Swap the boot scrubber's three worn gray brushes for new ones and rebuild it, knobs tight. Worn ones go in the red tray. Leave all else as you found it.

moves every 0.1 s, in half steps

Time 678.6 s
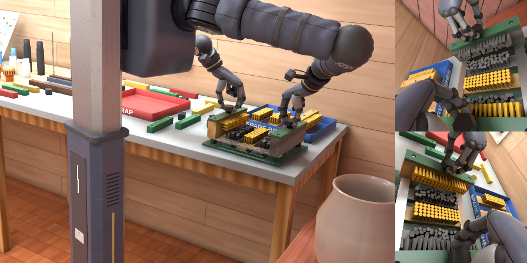C519 R576609610499600500459499591026t511525624i526562625m507569626r490542556l478542551e583536515 L532609643501600500400501508025t505473623i527434626m507432626r490458557l478458551e447570699

R504500507t498497500i500504500m500504500 L503502501t499502499i500497499m500497499
R499498513t499495500i500507500m500506500r500499502l500499501 L509500499t501506499i500495499m500494499r500500501l501500501
R496496515t502491500i500513500m500508500r500499504l500499503 L513498498t506513501i499489500m500490500r500501504l500500501
R495498513t504493500i498512500m500505500l500498506 L514498500t510512501i498491500m500493500l501501505
R496500512500502500500t505497499i498507500r500499506l501499505 L511500495501502502500t512509501l500501504
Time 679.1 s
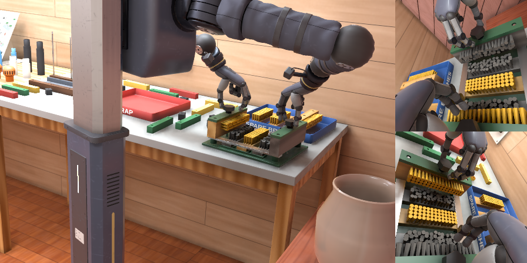C519 R576608613499600500459500591049t512513624i526576625m507578626r490541559l478540553e584537517 L534608643500600500400500509047t509485623i525424625m507422625r490460560l478459553e449570698

R505502514500506500500t505500500l500499502 L507502486500506500500t511503501r500499504
R512502518500510500500t504503500r500500504l500500502 L510502479500512500500t509499501i499500500r500500504l500500502
R514500527500514500500t503506500r500500502l500500502 L518502476500514500500t506496501r500499503
R507500536500518500500t500509500r500500502 L524502479500516500500t498495500r500500502l500500502
R496500537500518500500t500512500r500500502l501500502 L529502490500518500500t496494500r500500502
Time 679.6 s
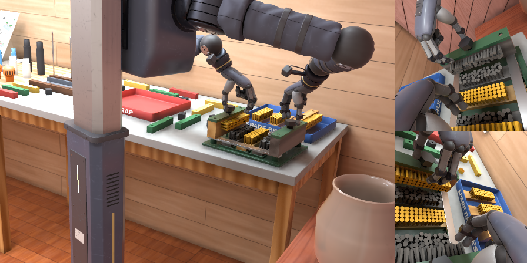C519 R579608619500600500471500596057t513506624i524578625m507578626r490540565l478539558e585537521 L539608637499600500402499521051t521488624i524422625m507422625r490459565l478460558e455570697

R481502532500518500500t502515500 L528502503500518500500t494493500
R469502519500518500500t506516500 L520502515500518500500t493495500l501500501
R465502505500518500500t509513500 L512502525499518498500t491496500
R468504488500520500500t510504500 L500502532499518498500t490500499
R479504476500520500500t507498501 L487504531502518499500t491505500l500501501
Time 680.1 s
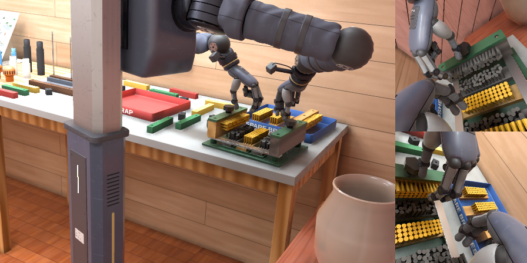C519 R573608621500600500487500599037t518526623i524578625m507578626r490540566l479539559e586538522 L543608641500600500407500537037t514474623i524422625m507422625r490460566l479460559e458565699

R493504468500520500500t504494501 L475506524500518500500t494509500
R506502469500520500500t500493501 L466506511500520500500t497511501
R519502470498518501500t497492501 L460504498501520502500t501512501
R530502477500518500500t494490501 L464504486501518502500t504511501
R538502489500518500500t491490501 L474502472498518501500t507507501
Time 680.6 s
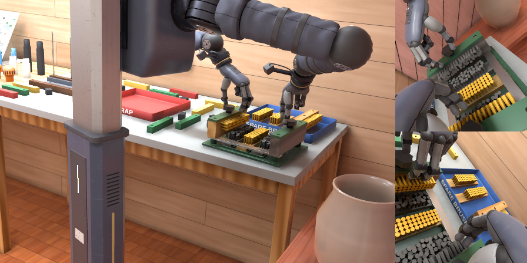C519 R575608615499600501503500600044t525519624i524578625m507578626r490540566l479539559e583537514 L536608643500600501415500552049t507486624i524422625m507422625r490460566l478461560e452562702

R543504502499518498500t488493500 L485502464498518501500t508503501
R538504518499518498500t487499499 L501504463500518500500t509499501
R526502528500518500500t490505499 L513504469500518500500t507495500
R512500535500518500500t494509499 L523502477500518500500t505491500e537490494
R496500534502516499500t499511500 L528502488500518500500t501489500
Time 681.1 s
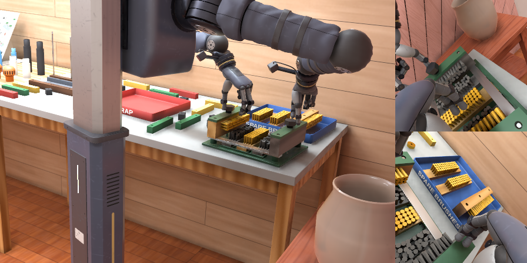C519 R583608619500600500521500598055t507508624i524578625m507578626r490540566l479539559e584539518 L536608634500600501425499566056t520493624i524422625m507422625r490460566l478461560e458562701

R484500526500516500500t504512500e508508526 L529502504500518500500t497488500
R474502515500518500500t508510501 L524500518500518500500t494490500
R469502504500520500500t511506501 L513500530499518498500t491495500
R469504490500520500500t512499501 L499502534499518498500t490501500
R476506475500518500500t511493501 L484504533500518500500t491506500
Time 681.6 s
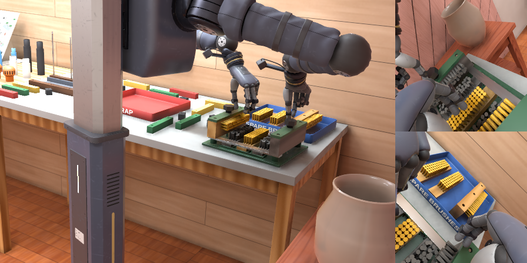C519 R578607622500600501537499593035t512528623i524578625m507578626r490540566l479539559e585542521 L541607637500600500437500578035t517472623i524422625m507422625r490460566l478461560e461559701

R490506463498518501500t508489502 L474506525501518502500t494511501
R505506461498520501500t503487502 L464506515501518502500t499515501
R520506465500520500500t497486502 L460506501500518500500t504515502
R531504474499518498500t493488501 L461506485500518500500t509512501
R537502487499518498500t492493500 L471502471501518502500t511506501
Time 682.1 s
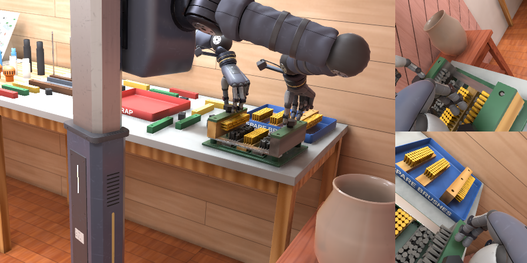C519 R580607614500600500554500584054t523509625i524578625m507578626r490540566l479539559e582541515 L532608639501600501453500588054t509491624i524422625m507422625r490460566l478461560e456558703

R539502500500518500500t490499500 L484502465499518503500t510500501
R536504514500518500500t490505500 L498502465498518501500t508495501
R527502525499518498500t491511500 L511504471500518500500t505491500
R511502531500518500500t496515500 L521504481500518500500t501489500
R497502531500518500500t503516500 L527502494500518500500t497488500
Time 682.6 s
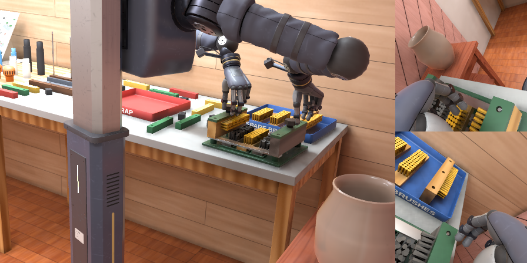C519 R587608617500600500568500573053t503510623i524578625m507578626r490540566l479539559e584543520 L533608631500600500469500595049t524487624i524422625m507422625r490460566l478461560e463559700

R482502527500518500500t509514500 L529502507500518500500t494491500
R470502516500518500500t513509500e507512532 L523502520500518500500t491496500
R466504499498518501500t513501501 L512502533500518500500t490501500
R467506484498518501500t510495501 L497504538500520500500t491507500
R475506474498520501500t506490502 L483506536500520500500t494511501
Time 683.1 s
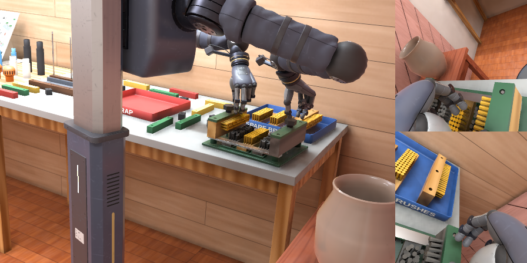C519 R581607618500600501579499561033t521530622i524578625m507578626r490540566l479539559e585547526 L537607636500600500487500599035t510472623i524422625m507422625r490460566l478461560e468558698

R488506465498520501500t501486502 L470506527500518500500t499515501
R502506460500518500500t496484502 L464504517500516500500t504515502e480492513
R516506463497518499500t492485502 L458504502501518502500t509511501
R529504468497518499500t491490501 L462502487501518502500t511504501
R539502483500518500500t490498500 L472502473501518502500t510498501
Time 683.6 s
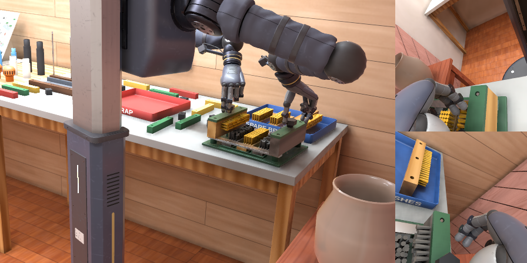C519 R582607611500600500588500548056t522507625i524578625m507578626r490540566l479539559e583546522 L529607639501600500502500600056t511493624i524422625m507422625r490460566l478461560e464557701

R539504498499518498500t489505500 L486502468501518502500t507494501
R533502514499518498500t491511500 L498504468500518500500t504490500
R522502526500518500500t496514500 L511502473498518501500t500488500
R509502530500518500500t503515500 L522502483498518501500t496488499
R493502529500518500500t509513500 L528502495500518500500t493492500
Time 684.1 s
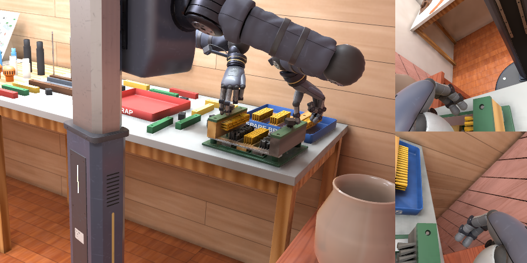C519 R589607614501600500595499530045t503518623i524578625m507578626r490540566l479539559e584549527 L529607630500600500521500598042t523480624i524422625m507422625r490460566l478461560e471557697

R478502525500520500500t513508501e507514546 L528504513500518500500t491498500
R468504514500520500500t514500501 L521504527500520500500t491502500
R463506499498518501500t512494502 L510504537502520499500t492507500
R464506483498518501500t508489502 L497504538502518499500t496511501
R473506470498518501500t502486502 L483504536500518500500t500514502
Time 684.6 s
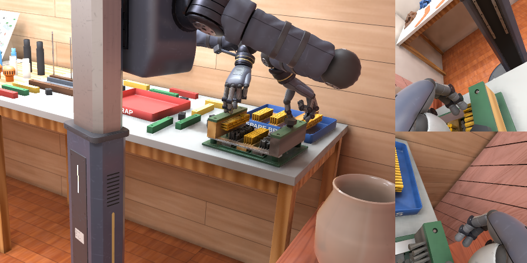C519 R583607615500600501599499513036t525527623i524578625m507578626r490540566l479539559e585552535 L533607637501600500538500593040t506477623i524422625m507422625r490460566l478461560e476556694

R476506468498514501500t496484502 L480504535501514502500t505513502
R472506476497508499500t493485502 L489504534501506502500t510509502
R474504486t489491501 L501502526t511503501
R485502496t492498500 L505500514t506499500
Rt495504499 Lt501496499
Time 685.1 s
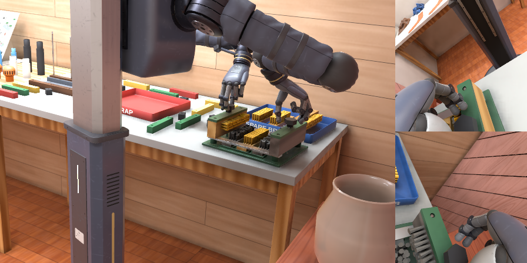C519 R577607611501600501600499508053t517510625i524578625m507578626r490540566l479539559e584554534 L531607643500600500542500591051t516489625i524422625m507422625r490460566l478461560e475555696

Rt498505499 Lt499495499
Rt500504500 Lt499497500
R500504500498498501500t500506500i500494500m500492499 L498504501500494500500t499494500i500506500m499506500
R500506500498492501500t500512500i500489500m500487499 L500506500500478500500t500488500i500511500m499512500e483498511
R501506502498486501500t500512500i500489501 L501508502500466500500i500511500
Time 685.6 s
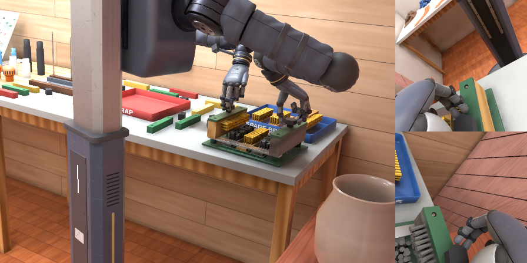C519 R578608610500600499599500512033t515522624i524570625m507570625r490540566l479539559e584554534 L532608643500600500532500595033t515478624i524430625m506430625r490460566l478461560e473555697

R501504502500486500500t500510500i500496500m500495500 L501506502500466500500t500496500i500503500m501500500
R498502501500482500500t500499500m500499500 L500504500500466500500t500498499m500500499r500500499l501500499
R498504501500466500500t500505499i499497499m499497499r500500499 L500504500500456500500t501491498i499503499m500503498r500500497l501500497
R500504500500444500500t501511497i499493498m499493497r500500497l500500498 L500502500500438500500t502488497i499506499m499506498
R499502498500424500500t501517496i499490498m499491497e496450430 L500502500500420500500t502492498i499504499m500504499r500500497e436500527
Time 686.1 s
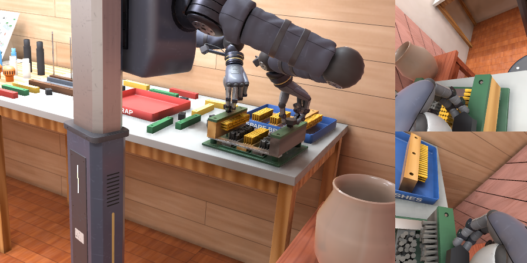C519 R578608611500600499589501546028t516524624i524568625m506567625r490540565l479539558e584550526 L532608643499600501485499599029t515475624i524431625m506430625r490460564l479461557e463557701

R499502498501414502500t500517495m500493497r500500497l501500497 L500502500500408500500r500500497l501499497
R501500497501410502500t499517495i499491498m500492497r500500497 L499502498500404500500m500505499r500500497e434514513
R501500497500412500500m500491497r500500497l501501498 L499502498499408498500t501492499i500505499r500500497e437552489
R502502499502420499500t498515496r500500497l500500498 L500500500499416498500i500504499r500500497l500500498e451562478
R502502499501426502500r500500497l500500498 L498500501500420500500t502489498i500504499l500500498
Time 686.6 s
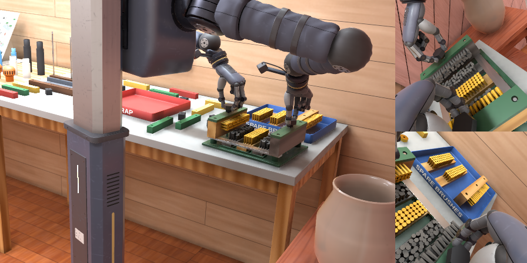C519 R577608611501600499528501596026t517526624i525567625m506567625r490540560l479540555e581538512 L532608643500600500416500554029t515475624i524431625m506430625r490460560l479460554e447565702

R502500499501432502500 L500502500501424502500t502488497i499505499m500506498r500499497l500500498
R502500499501436502500t498516496r500501497l500501498e507476507 L500502500500430500500i499506499l500499498
R502502499500438500500 L500502500500434500500t502486496i499509498m499510497
R503502501500436500500 L500502500501432502500r499499499
R503500501500434500500r499501499l500501498 L500502500501428502500r499499499l500499499
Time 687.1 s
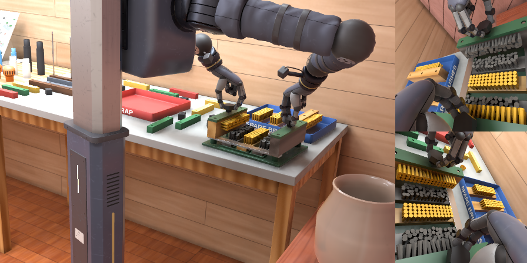C519 R577608611501600499474501596027t516526624i525566625m506567625r491541557l479541552e583533514 L532608643500600499400500498028t515474624i524431625m506431625r490459557l479459551e446576694

R503500501500430500500 L501502502501426502500
R503500501500422500500 L501502502501416502500
R501500502501416502500t497516496i498492498m501491497r500502499 L500502500501410502500t501485496r500498499
R501500502501436502500 L500502500501434502500t501486497i499507499m500507498e543526446
R501500502498466501500 L500502500501466502500t501485496i499508498m500508497
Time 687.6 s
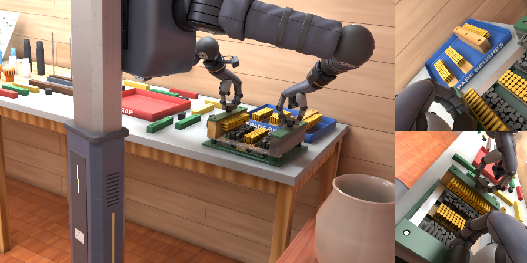C519 R577608610501600501419500559027t516526624i524567625m506567625r490543556l478541551e587537525 L532608643500600499427500432028t515475624i524432625m506432625r490457556l478458551e457588678

R499500503498482501500 L498502501500482500500t501487497i499506499m500507498
R499500503500484500500 L498502501500484500500t501489498i499504499m500506498
R499500503500484500500 L500502500501484502500i499505499e516500492
R499500503500486500500 L500502500501486502500e519492499
R499500503500486500500 L506498491499488498500e540458534
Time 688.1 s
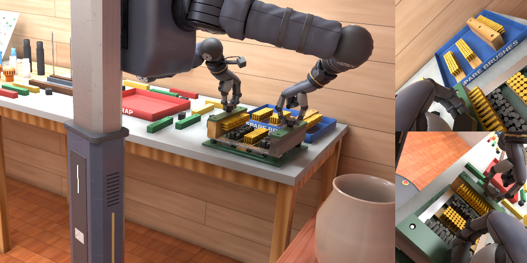C519 R577608610501600501411500546027t516525624i524566625m507567625r490543556l478541551e588538528 L532608643500600500439500421029t515475624i523432625m506431625r490457556l478458551e461588675

R499500503500486500500 L505500489499488498500e572398577
R501500504498484501500 L498502501500484500500t504488497i500506498m500508497e572382577
R502500503500484500500 L496502505499482503500t505487497i500508498m500510497e546424539
R501500502500486500500 L498502504499484503500t504485496e529460511
R499502503500486500500 L498502501498484501500t502490498i499505499m500506498e529464507
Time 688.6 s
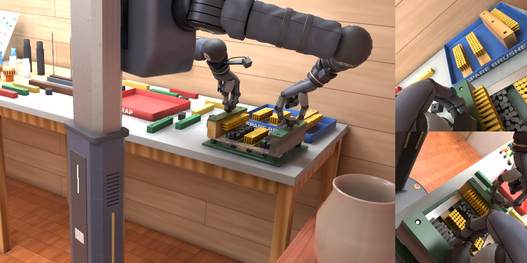C519 R577608610501600501406500533027t514525624i524566625m507567625r490543556l478541551e588538532 L532608643500600500451500413028t515475624i524432625m507431625r490457556l478458551e475567688

R499502503500476500500 L498500501498486501500e530458509
R499502503500446500500e508498550 L498492501m499506498e523462509
R499498503499430498500 L498482501i499506499e514470507
R498488504497454499500 L498476501500500500500t501488497i499507498m499508497e513472505
R498480504 L498480501t501485496i499508498e512476504
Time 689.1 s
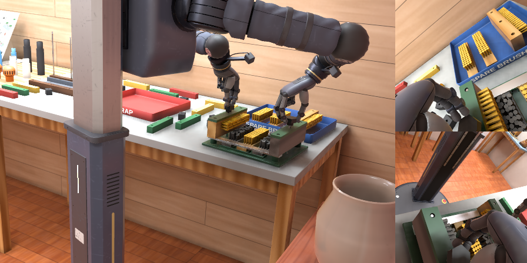C519 R577606611500600501400500492027t513525624i524566625m507568625r490543556l478541551e590538542 L532604644500600500457500410019t516469623i523436624m506435624r490457556l478458551e480558690

R498480501t500515496i498493498m500491497 Lt500487496m500506498
R501486497500500500500t500511497i499496499m500493498 L501500497t500493499i500504500m500504500
Lt499511504i501495502m500495503r500501502l500501502
R500498500t501511497 Lt499508503i501496501m500497502r500503510l501503509
R498500501 Lt499509503i501496501m500496502r500504507l501503506
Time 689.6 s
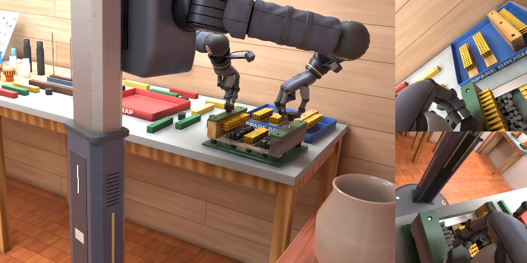C519 R577603611500600501400500492027t513525624i524566625m507568626r490543556l478541551e590536542 L532603643500600500457500410018t515469624i523436625m506436625r490459561l479461555e481557690

Lr500502507l500501506
Lr500500502l500500502
Lr500500502
Lt500506500i500495500m500494500
L500500500t500513500i500487500m500487500r500500501
Li500488500l500500501
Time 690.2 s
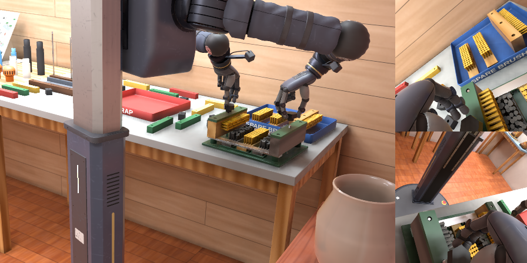C519 R577603611500600500400500492027t513525624i524566625m507568626r490543556l478541551e590536542 L532603643500600500457500410036t515479625i524427625m506427625r490460566l479461559e481557690

Rt502512498 Le505486504
L500504500
hold
L498502501500506500500e502484506
L498502501500528500500e496460522
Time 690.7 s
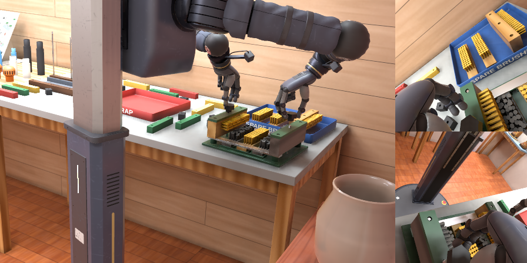C519 R577603611500600500400500492027t514525624i524566625m507568626r490543556l478541551e590536542 L532603643500600500452500412047t515484625i524423625m506422625r490460566l478461560e482554691

L500502500500552500500
L500502500500576500500
L500500500500594500500
L498500501500602500500
L499502498497604499500
